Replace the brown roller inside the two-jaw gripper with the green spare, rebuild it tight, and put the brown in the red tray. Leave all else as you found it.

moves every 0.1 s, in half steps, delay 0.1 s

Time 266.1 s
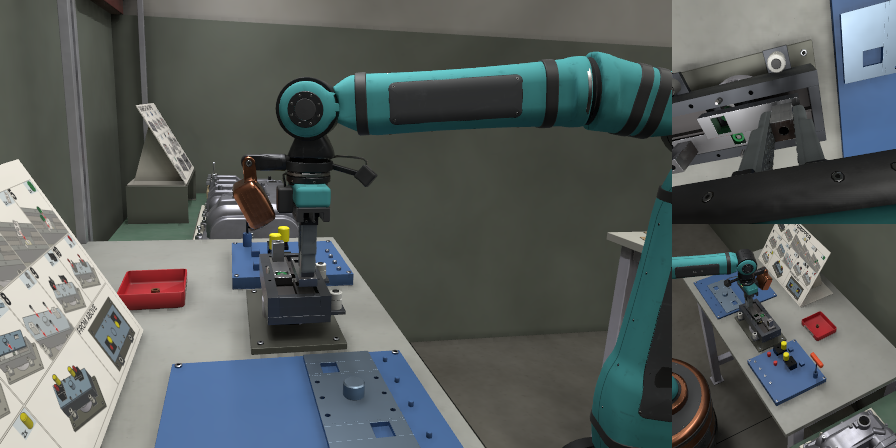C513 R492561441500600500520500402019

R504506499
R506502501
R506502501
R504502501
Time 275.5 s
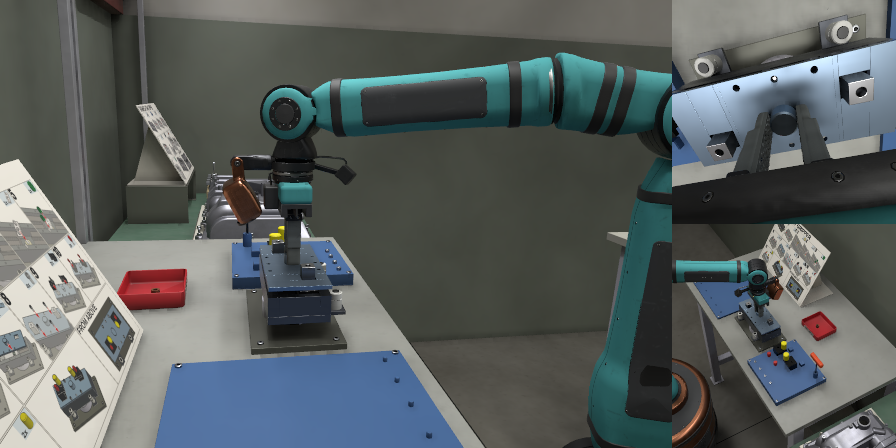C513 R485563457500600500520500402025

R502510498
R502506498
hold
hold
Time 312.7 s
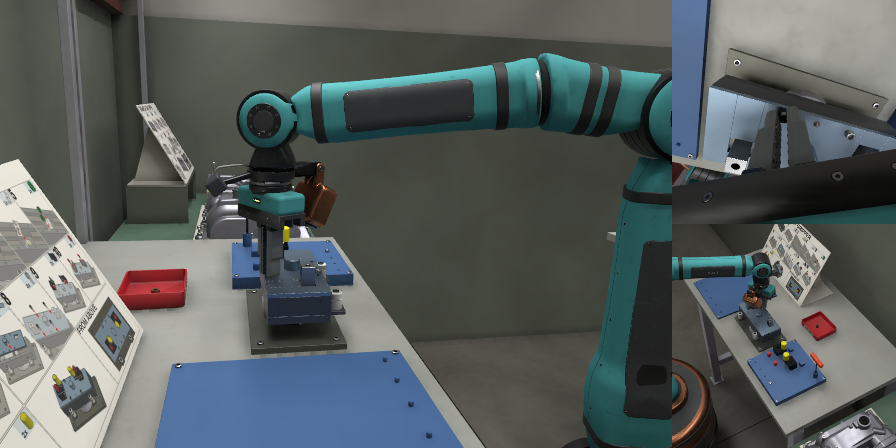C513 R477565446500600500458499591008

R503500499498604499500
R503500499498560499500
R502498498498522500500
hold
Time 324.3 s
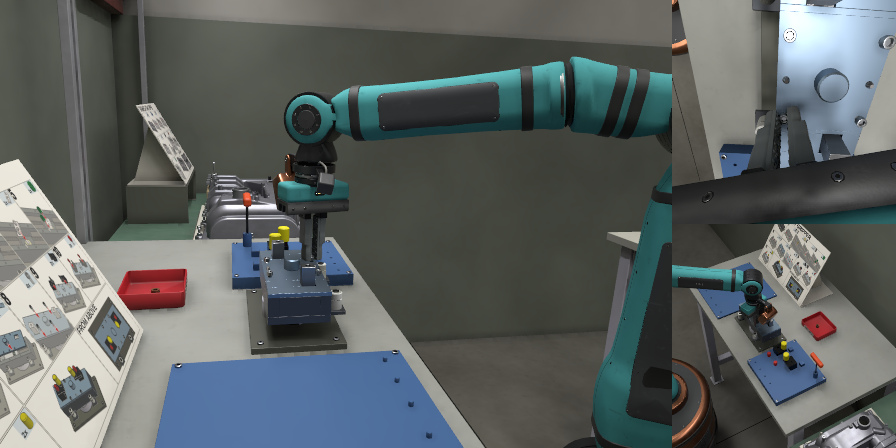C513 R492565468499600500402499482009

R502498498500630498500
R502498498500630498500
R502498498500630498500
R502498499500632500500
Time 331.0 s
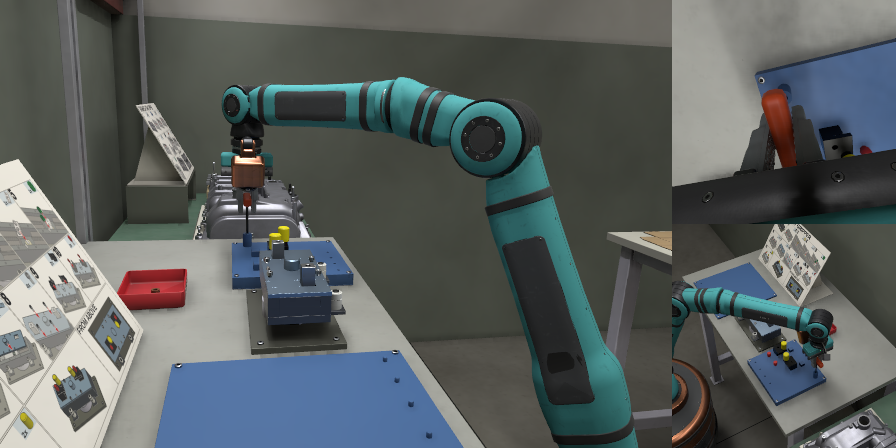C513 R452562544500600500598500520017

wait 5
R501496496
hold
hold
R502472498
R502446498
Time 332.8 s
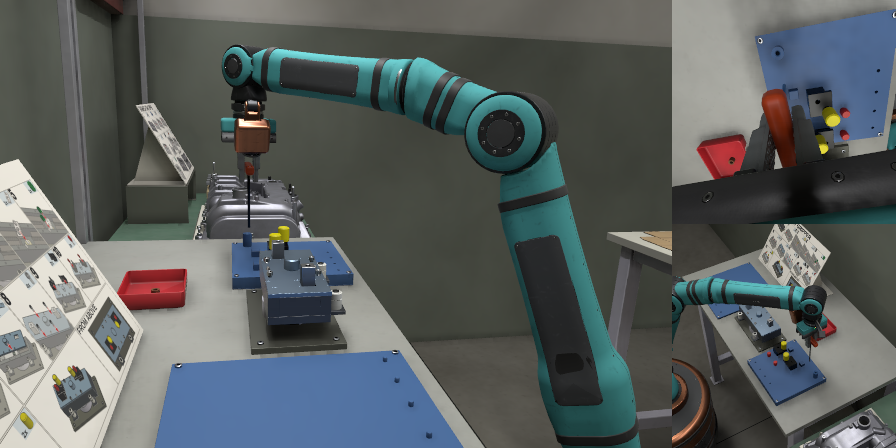C513 R456541527500600500596500528017

R539474368498482499500
R537476367498482499500
R538476367498480499500
R538474367500480500500
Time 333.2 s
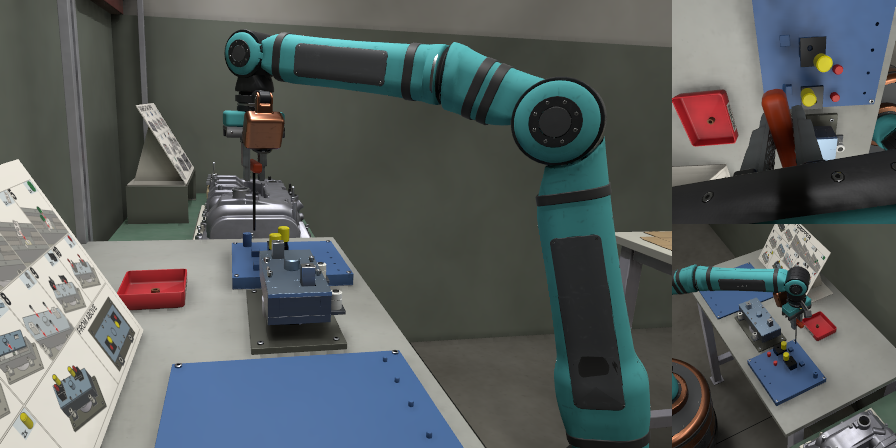C513 R464537501500600500592500540017

R538474368500480500500
R539474368500482500500
R536476368498482499500
R536476372497482501500
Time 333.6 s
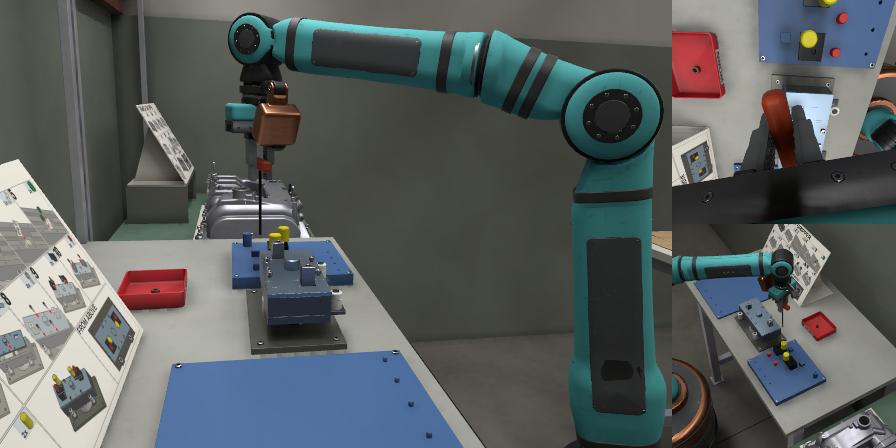C513 R470533478500600501586499550017

R531478391497484501500
R525484417497488501500
R515488450498492499500
hold
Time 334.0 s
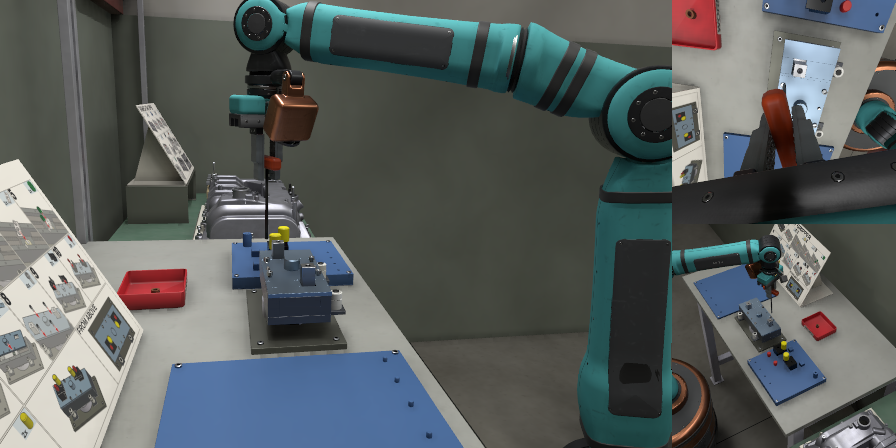C513 R474531464500600500582500557017

hold
hold
hold
hold
R501512498
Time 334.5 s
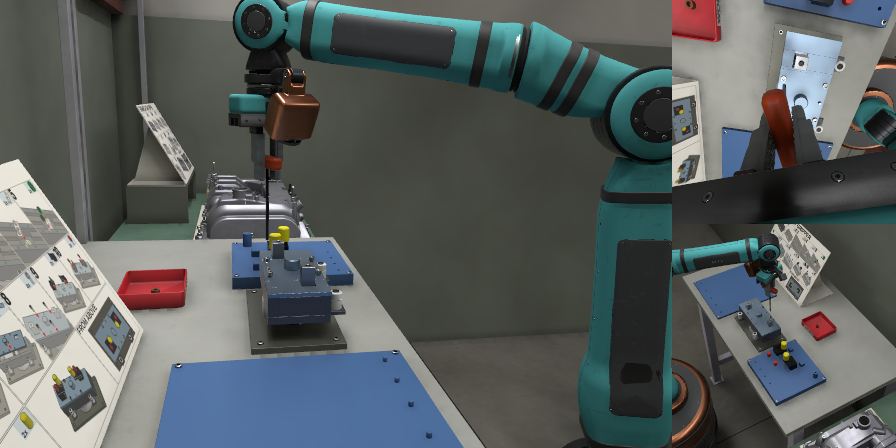C513 R474530464500600500582500557017

R501526498
R501538498
R502534501
R503528499
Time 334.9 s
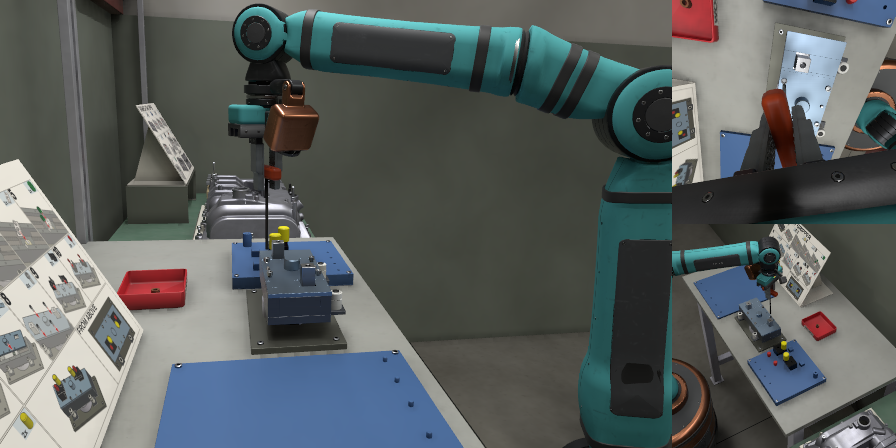C513 R474537464500600500582500557017

R503518499
R501510498
hold
hold
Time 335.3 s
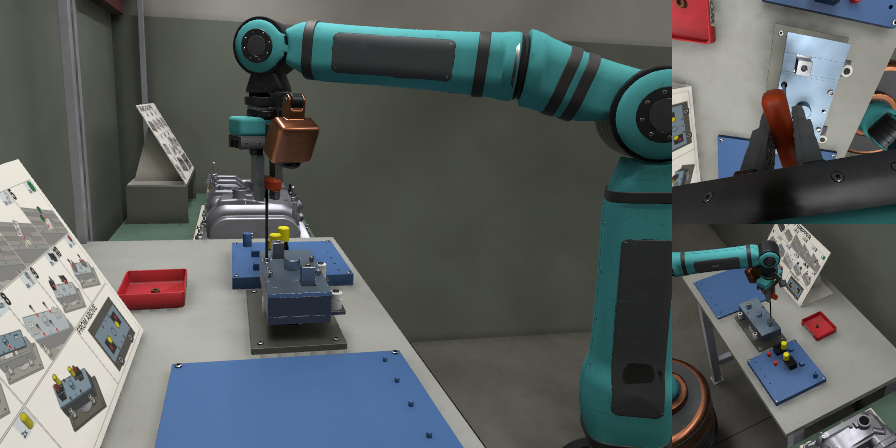C513 R474539464500600500582500557017

hold
R503498499499546502500
R503498499499592502500
R501498498499628502500
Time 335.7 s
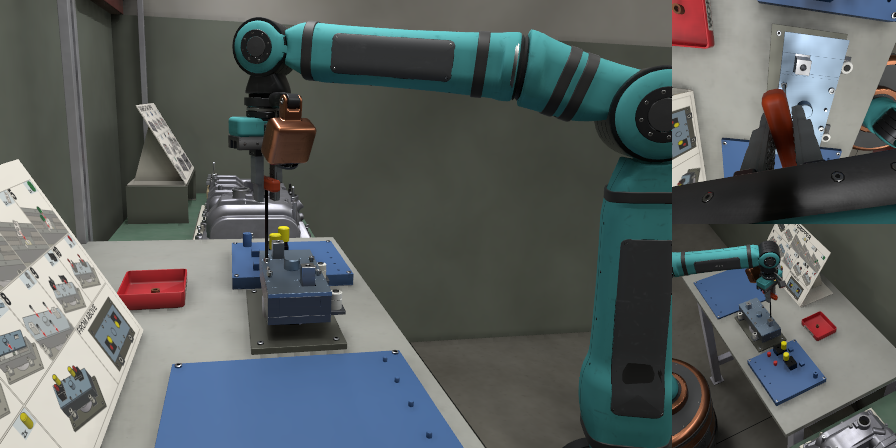C513 R474539464500600500596500527017

R501498498500632500500
R500498498500634500500
R502498500498634500500
R502498500499634502500
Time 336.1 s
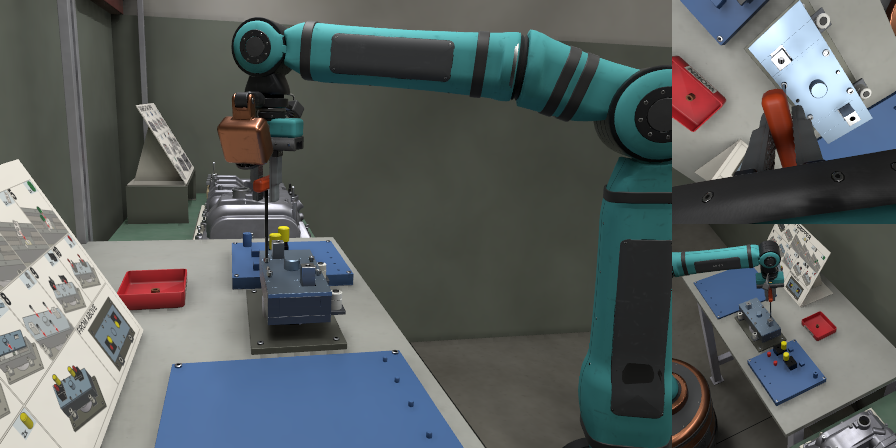C513 R473539464500600500585500447017

R503498501498634501500
R503498498500634500500
R503498500500634500500
R504498497500634500500
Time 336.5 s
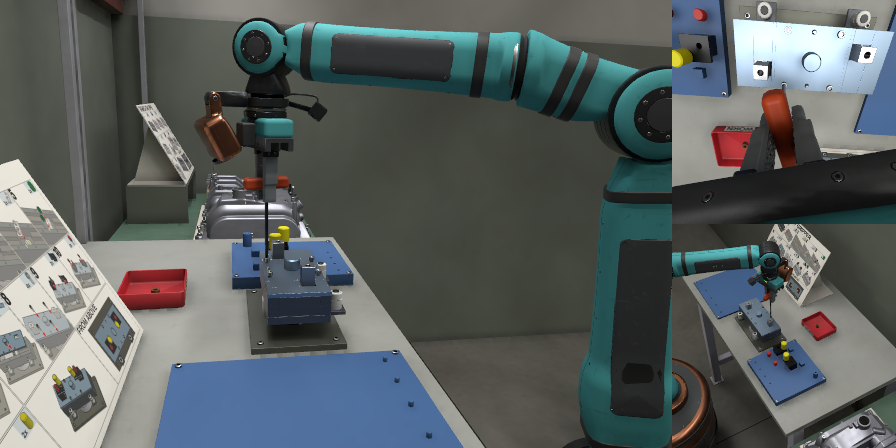C513 R473539464500600500519500402017

R502498499500634500500
R502498498500634500500
R502498498500634500500
R504498499500634500500
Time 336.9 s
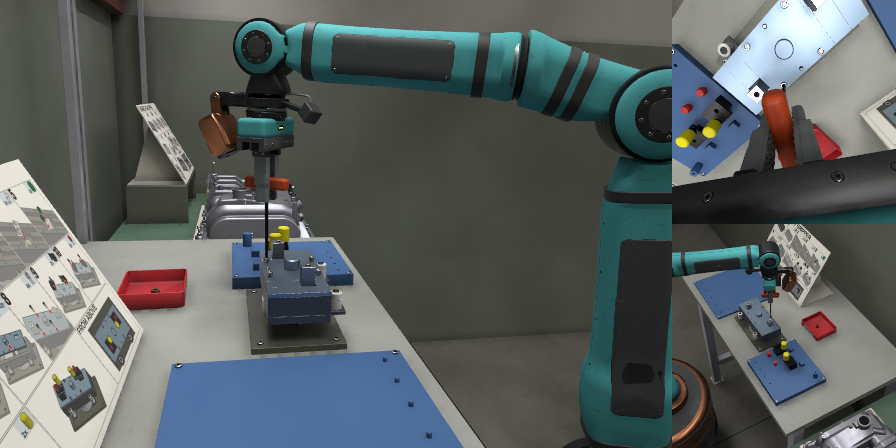C513 R473539464500600500449500414017

R503498498500634500500
R503498497500634500500
R502498497498634499500
R503498499498636499500
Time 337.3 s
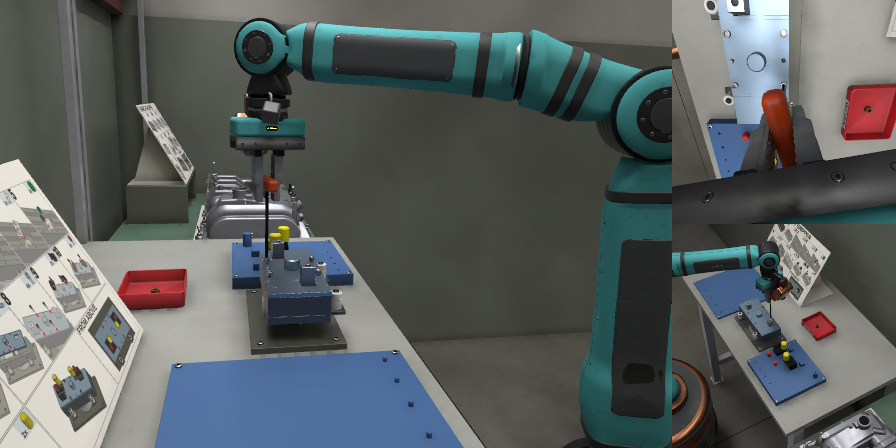C513 R474539464500600501402500479017

R502498498498636500500
R502498498498634500500
R502498498500634500500
R503498497498634501500
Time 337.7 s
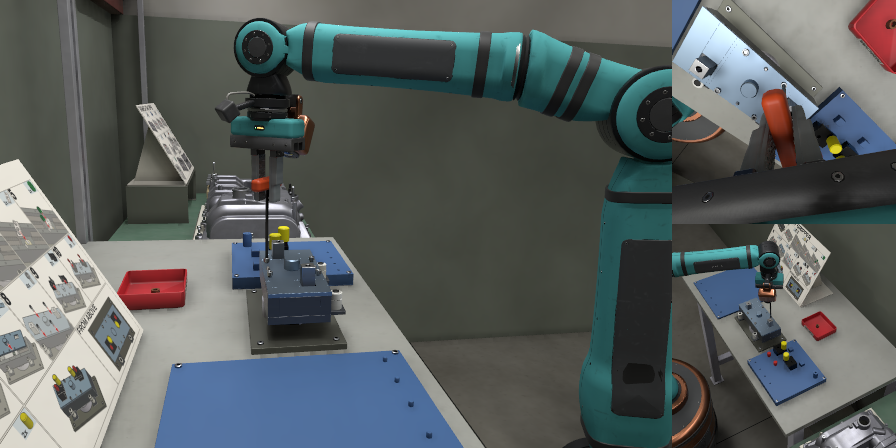C513 R474539464500600501418500557017

R503498498498634501500
R501498499497634500500
R501496498497626501500
R501492498498588499500
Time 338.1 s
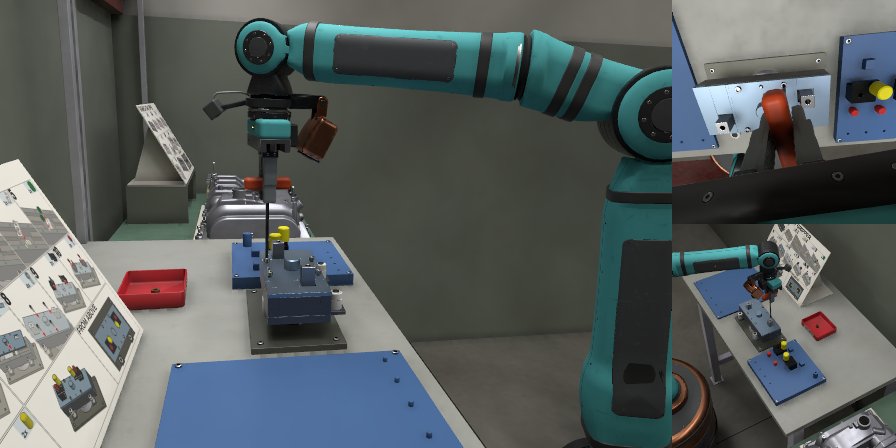C513 R474539464500600500486500599017

R502486498498536500500
R502486498498466500500
R502490498498412500500
R502496500500378502500
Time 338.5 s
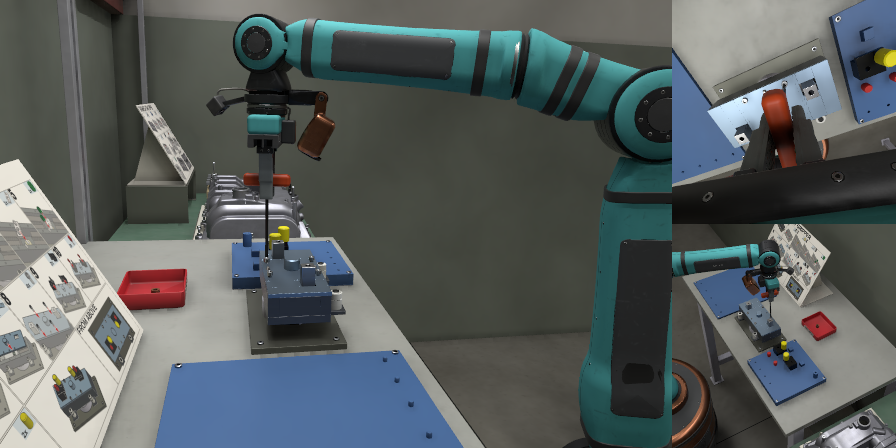C513 R474538464500600499482501598017

R502498500502368502500
R503498499502368501500
R503498499502366501500
R501498499500366500500
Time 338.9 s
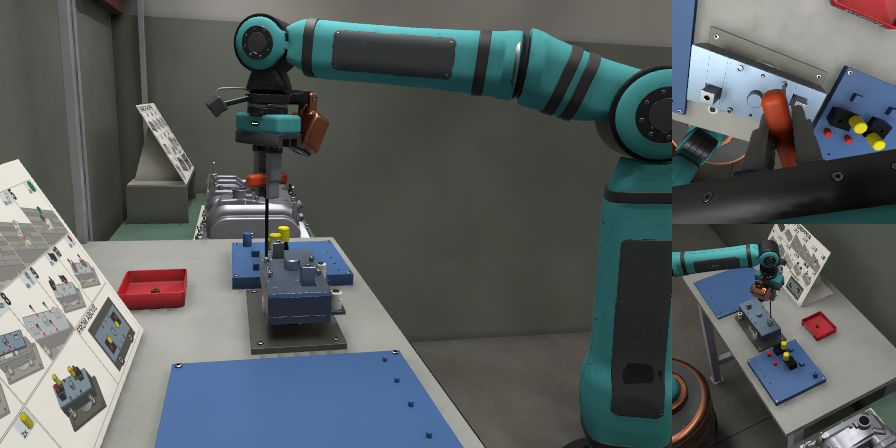C513 R474538464500600500416500555017

R503496501500366500500
R502496499500366500500
R502498500500366502500
R502498498500366502500
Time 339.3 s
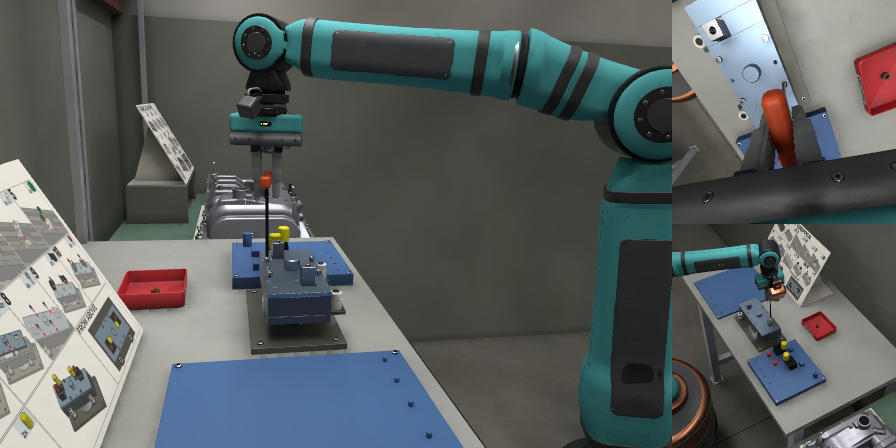C513 R474538464500600500403500475017

R502498499501366502500
R503496499502366501500
R501498498500366500500
R502498499500366500500
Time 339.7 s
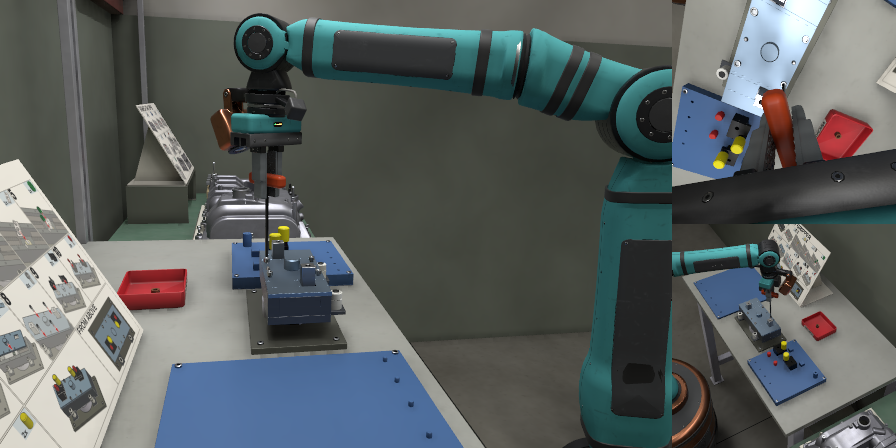C513 R474538464500600500462500408017

R502498499500366500500
R502496499500366500500
R502496500500366500500
R502498500500366500500
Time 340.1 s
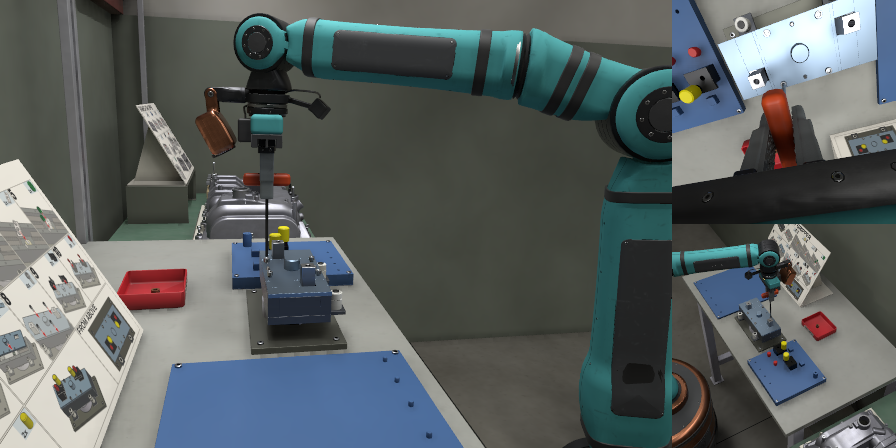C513 R473538464500600500532500405017

R503498499500366500500
R503498499500366500500
R501498499500366500500
R502498499500366500500
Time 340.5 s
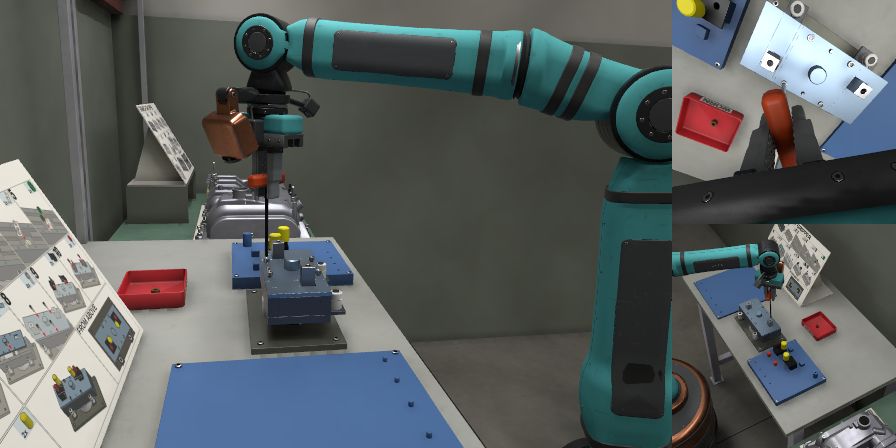C513 R473538464499600500595501469017

R502498499502366499500
R504496499502364500500
R502498498500372498500
R502500498500412498500
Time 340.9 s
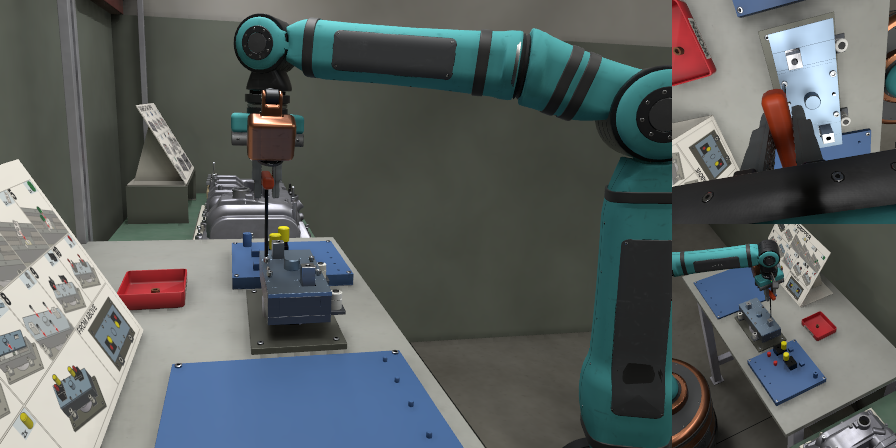C513 R474538464499600500592501540017

R501504498500456500500
R503506499500488500500
R503504499
R503504499
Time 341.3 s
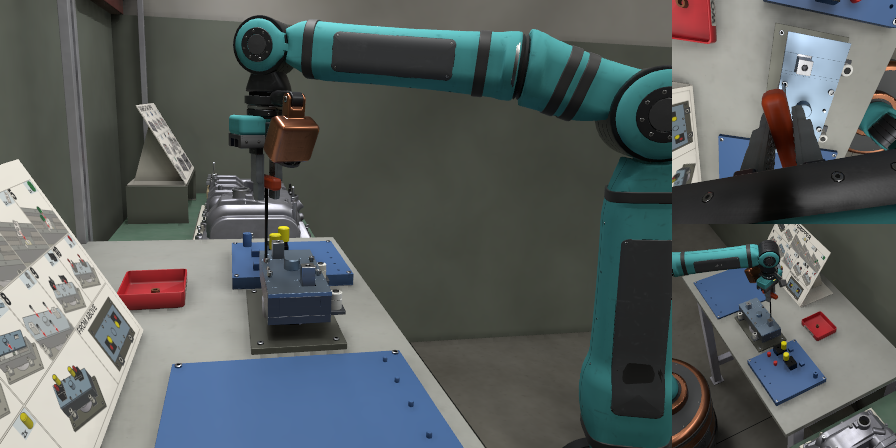C513 R474538464499600500582501557017

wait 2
R503498499
R503492499
R503494499
R503498499
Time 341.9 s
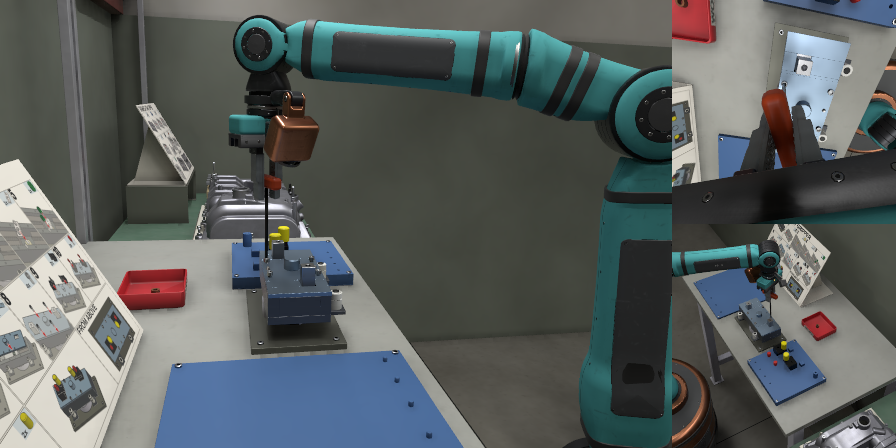C513 R474538464500600500582500557017

R503504499
R501506498
hold
R501502498
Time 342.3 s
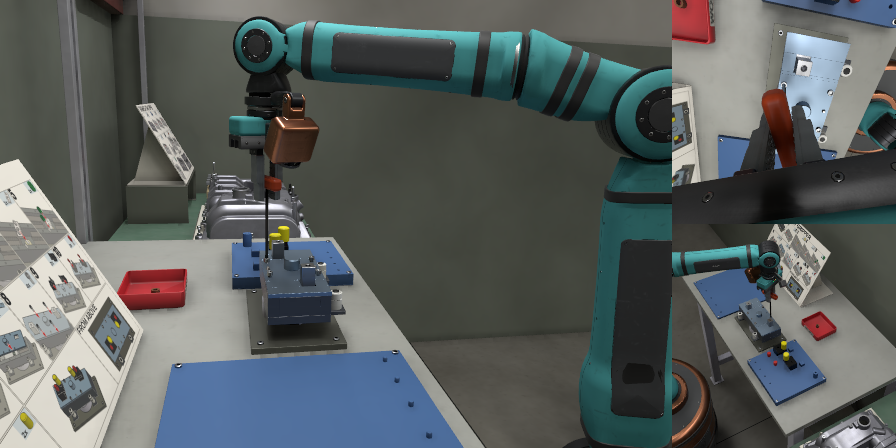C513 R474539464500600500582500557017

hold
hold
hold
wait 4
R501500498500544500500
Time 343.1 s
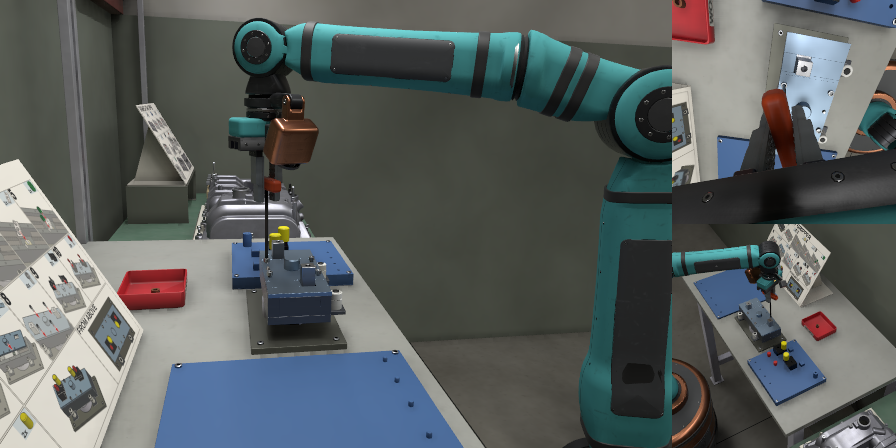C513 R474539464500600500582500557017

R501500498500590500500
R501500498499626502500
R502500501499634502500
R502500500500636502500
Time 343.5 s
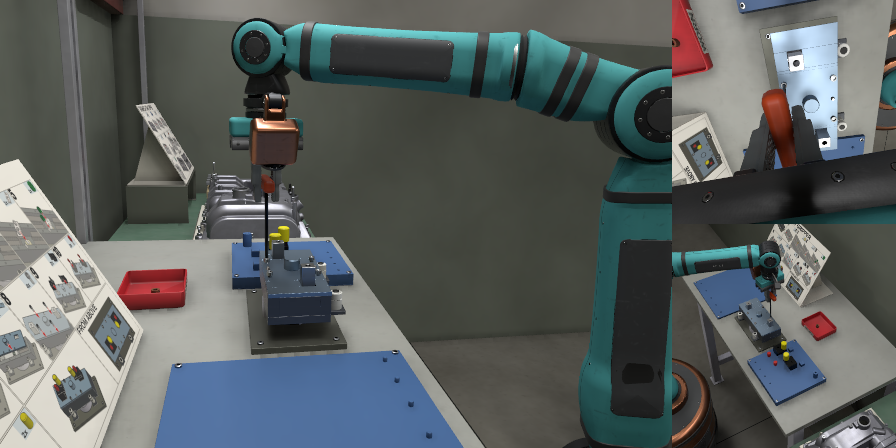C513 R473539464500600500600500497017

R502500500500636502500
R502500500500634500500
R502500499501634502500
R502500499500634500500
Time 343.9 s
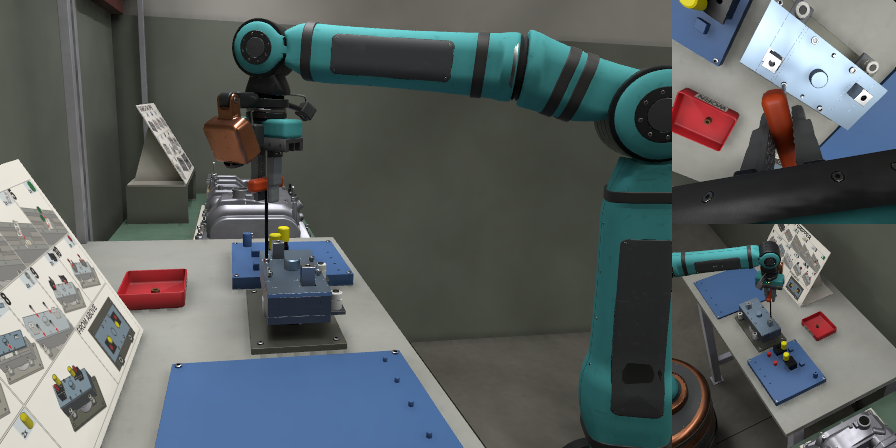C513 R473539464500600500565500424017

R503500500500636500500
R503500499500636500500
R502500499500634500500
R504500498500634500500
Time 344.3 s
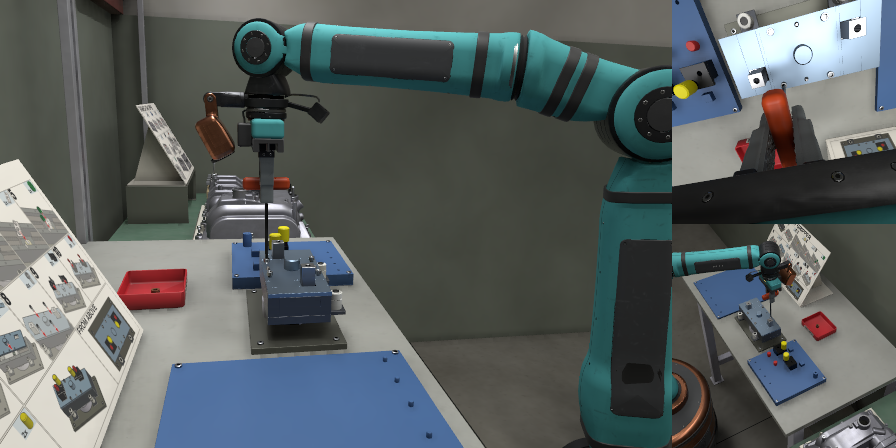C513 R473539464500600500488500401017

R504500500500634500500
R504500499500634500500
R502498499500634500500
R501498499500634500500
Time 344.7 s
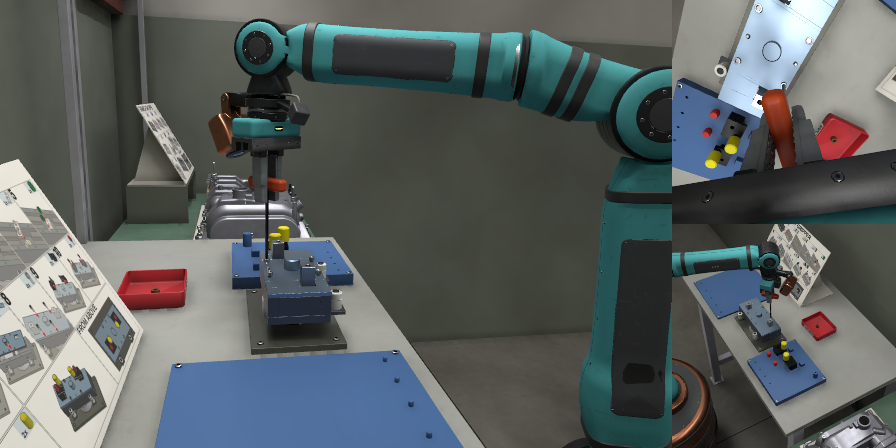C513 R474539464499600500419499441017

R501500498500634500500
R503498497500634500500
R502498498500634500500
R502498498498636500500
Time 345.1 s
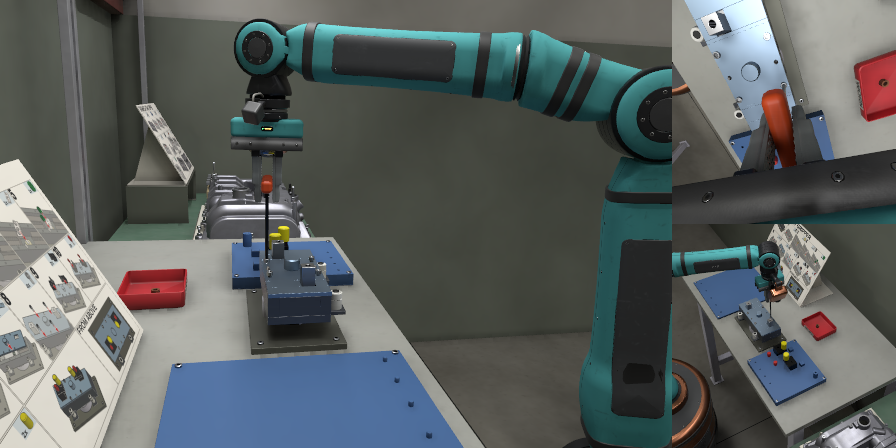C513 R474539464500600501400499509017

R502498498498636500500
R501500497498634501500
R500500497500634500500
R501498499499634501500
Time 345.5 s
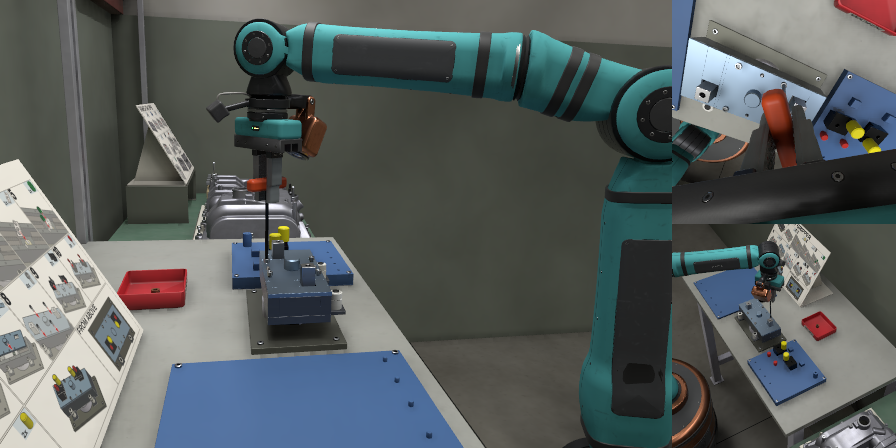C513 R474539464500600501440499580017

R501498498497628501500
R503492499497588501500
R502488498498536502500
R502486498498466502500
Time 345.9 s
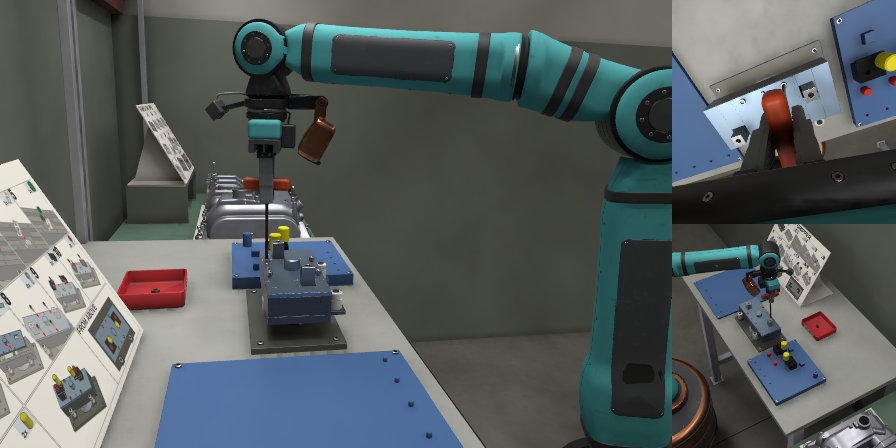C513 R474539464500600500504499600017

R502490498500412502500
R502496500500378500500
R502498500502368500500
R502498501500366500500
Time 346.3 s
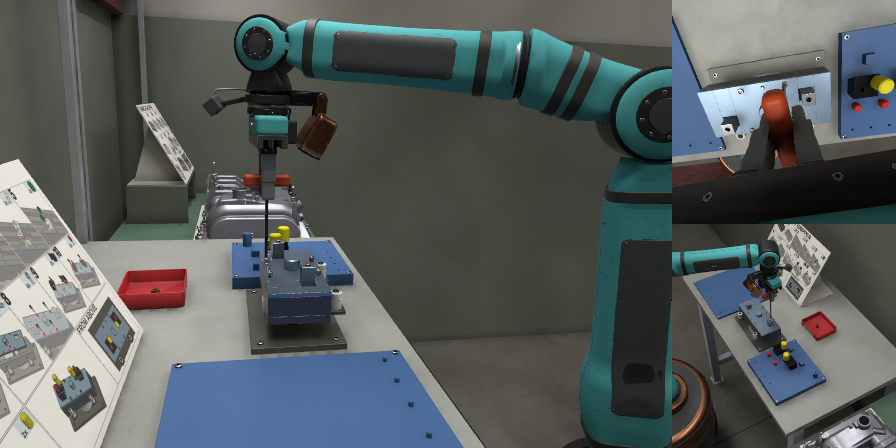C513 R474538464500600500445500584017

R503498499500366500500
R503498500500366500500
R502498499503366501500
R502496499501366502500
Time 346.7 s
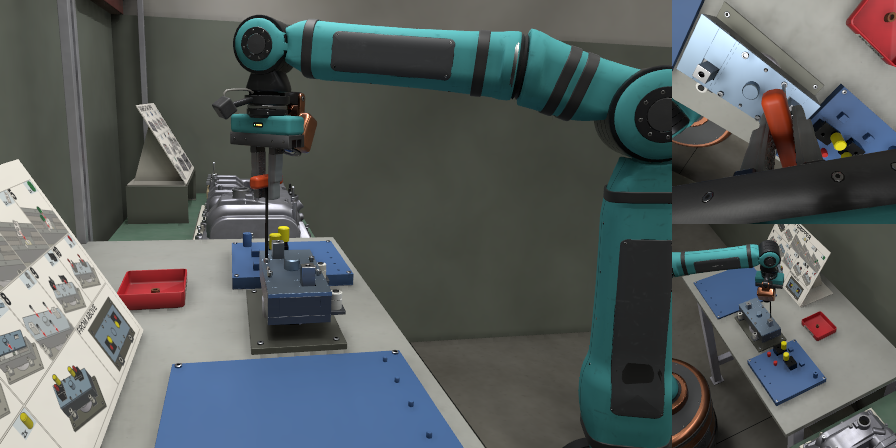C513 R474538464500600500404500526017

R502496498500366500500
R502498500500366500500
R502498500500366500500
R503498499500366500500
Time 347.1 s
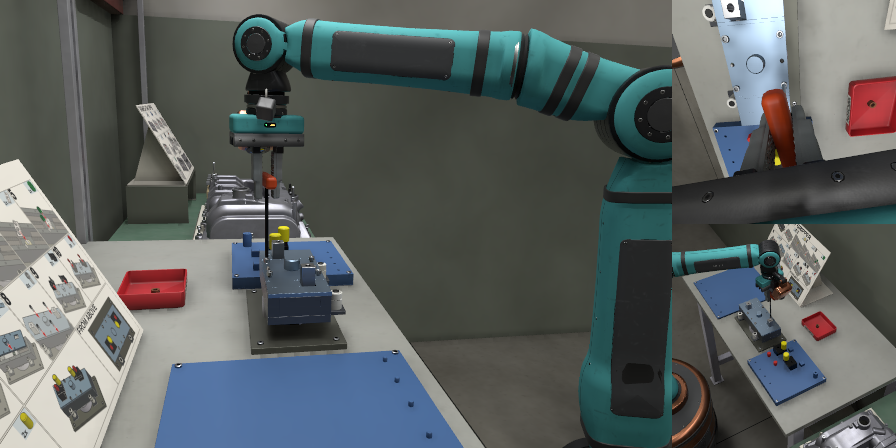C513 R473538464500600500421500439017

R503496500500366500500
R502498499500366500500
R502498499498366501500
R501498498498366501500
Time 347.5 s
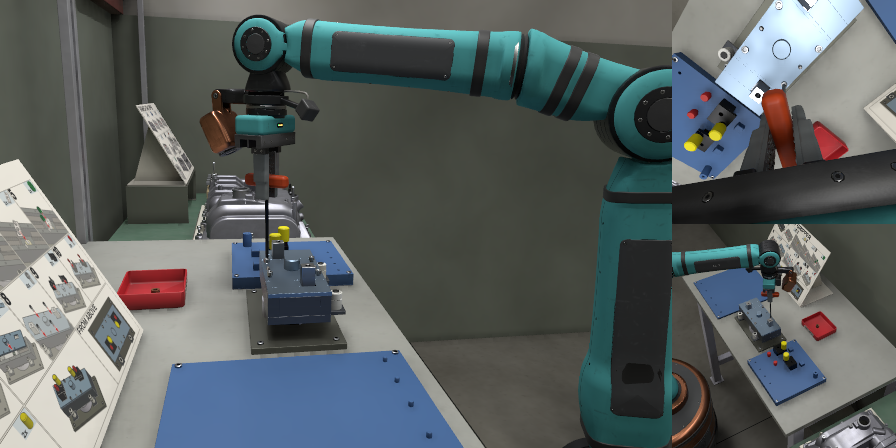C513 R473538464500600500481500402017

R502496498500366500500
R502496498500366500500
R503498499500366500500
R503498499500366500500
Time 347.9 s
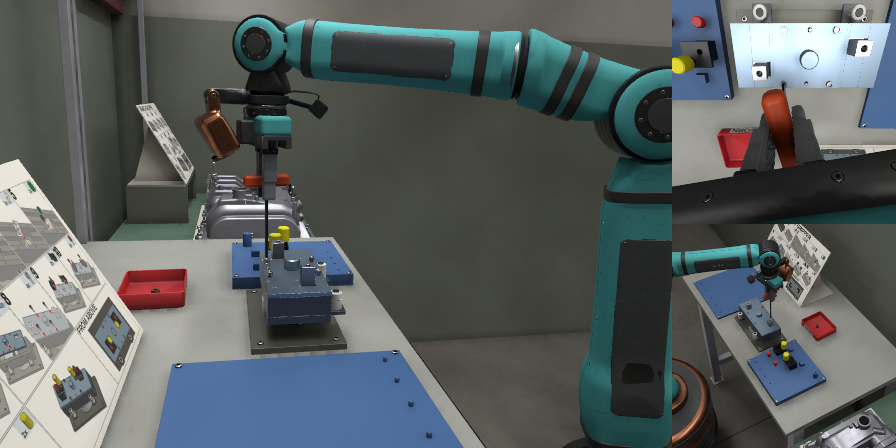C513 R473538464500600500560500420017

R503498500500364500500
R502496499500364500500
R502498499500366500500
R502498500500366500500
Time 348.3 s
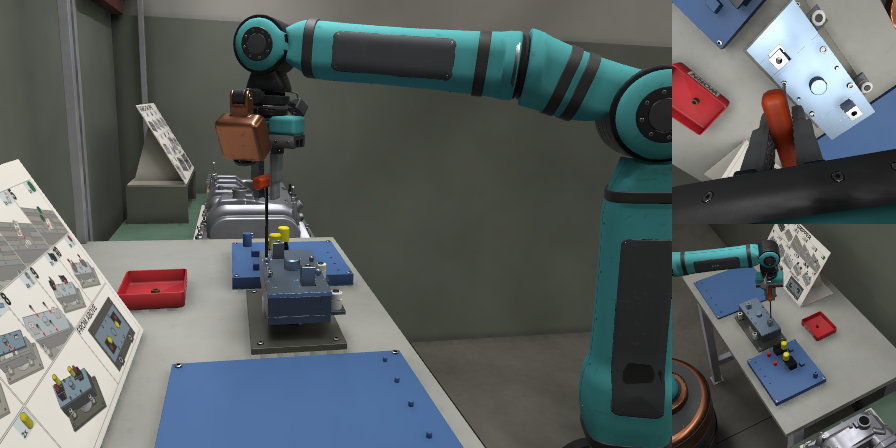C513 R474538464500600500600500490017

R502498500500374498500
R502500498500412498500
R503502499501456498500
R503506499500488500500
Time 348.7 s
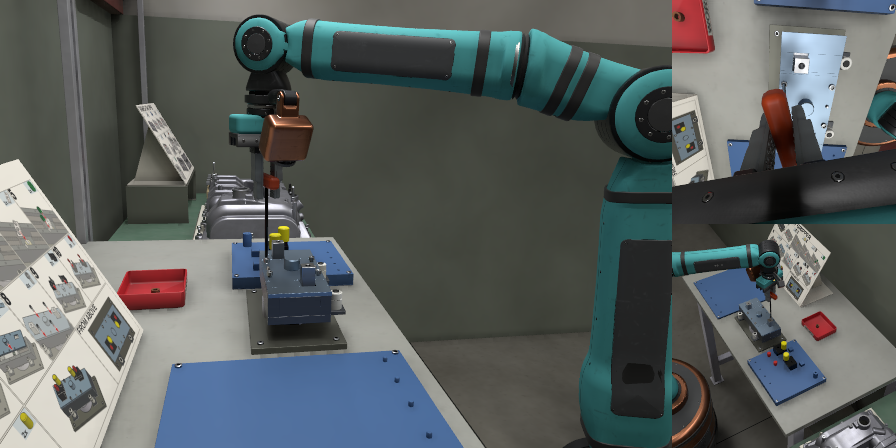C513 R473538464500600500584500555017

R503506499
hold
hold
hold
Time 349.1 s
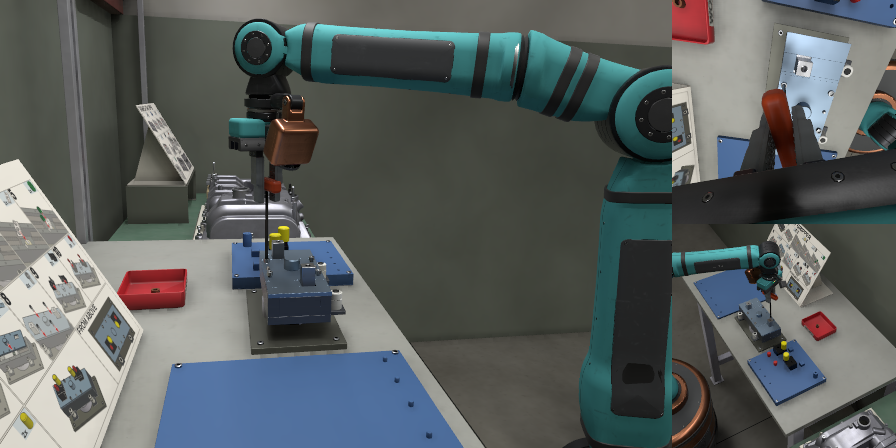C513 R474540464500600500582500557017

R501498498500544500500
R501500498500590500500
R501500498500626500500
R503500499499634502500
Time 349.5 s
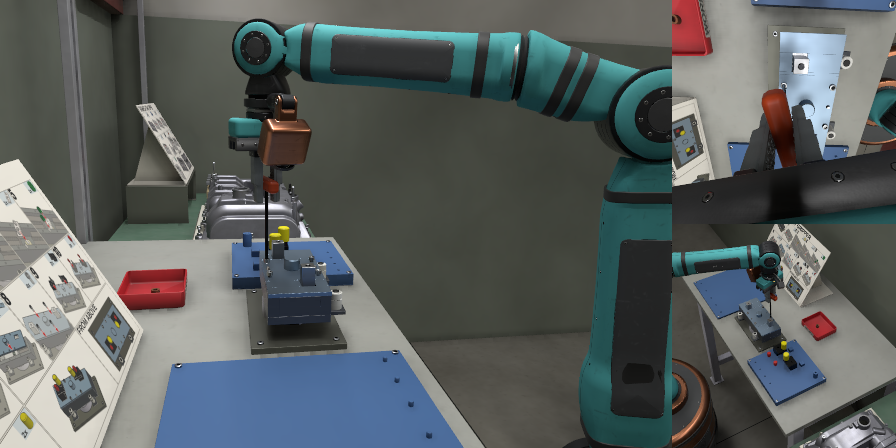C513 R473540464501600500598499517017

R502500500500636502500
R502500500500636502500
R502500500500634502500
R502500499500634500500
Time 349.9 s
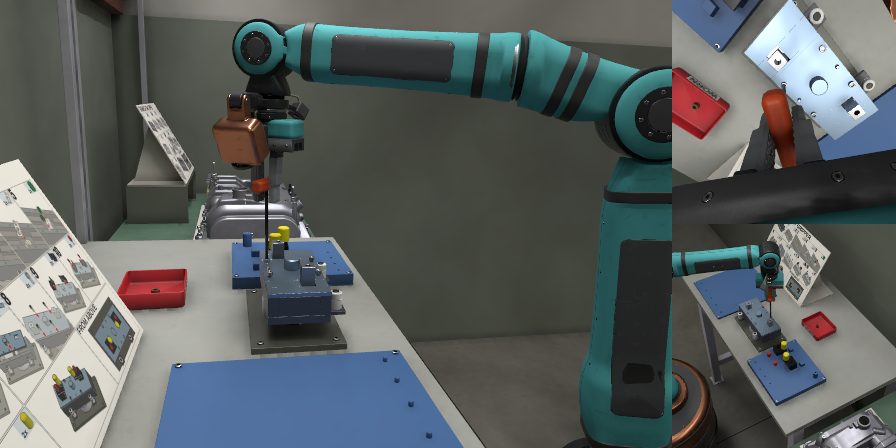C513 R473540464500600500579500439017

R503500500501634502500
R503500500500634500500
R503500499500634500500
R502500499500634500500
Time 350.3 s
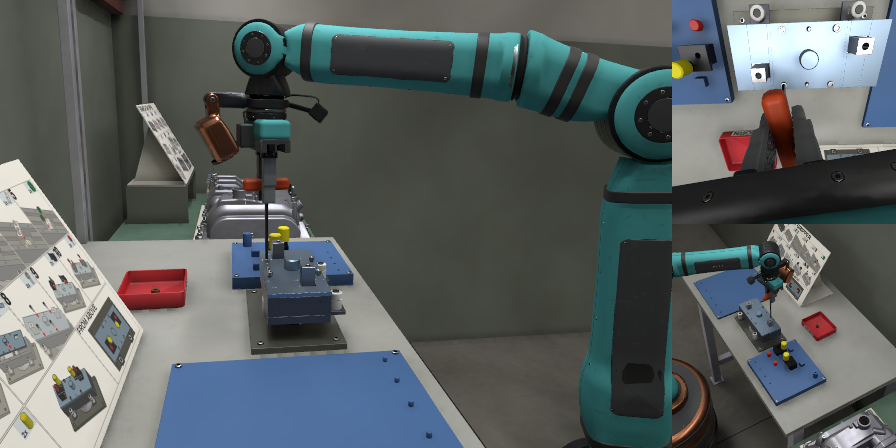C513 R473540464500600500509500400017

R502500498500636500500
R504500500500636500500
R504500499500634500500
R503500498500634500500
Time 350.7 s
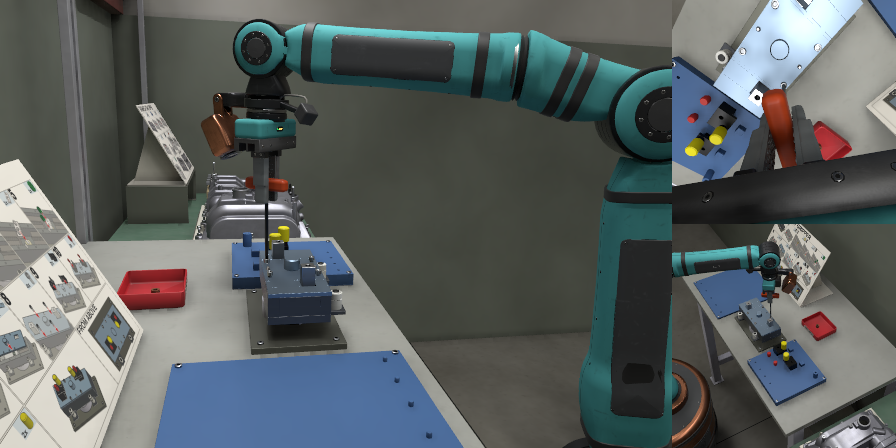C513 R474540464500600500440500420017

R503498497500634500500
R501498498498634499500
R503498499498634499500
R502498498498634500500
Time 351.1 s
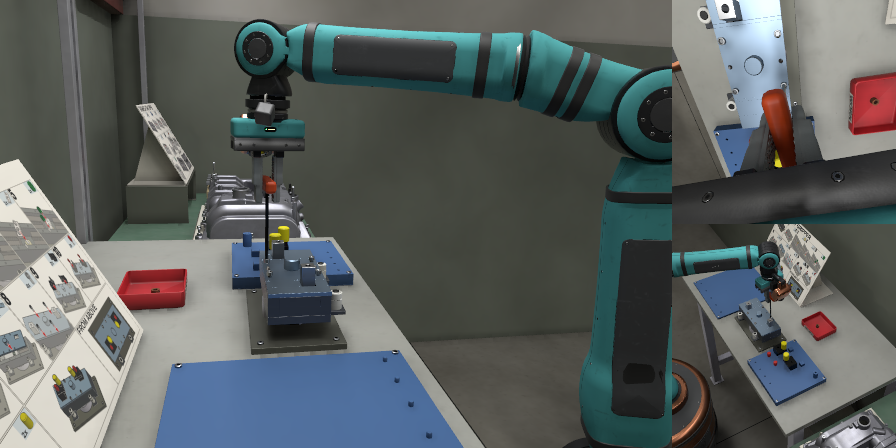C513 R474540464500600500400500499017

R502498498500634500500
R502498498500634500500
R501498497499634498500
R502498499498636501500
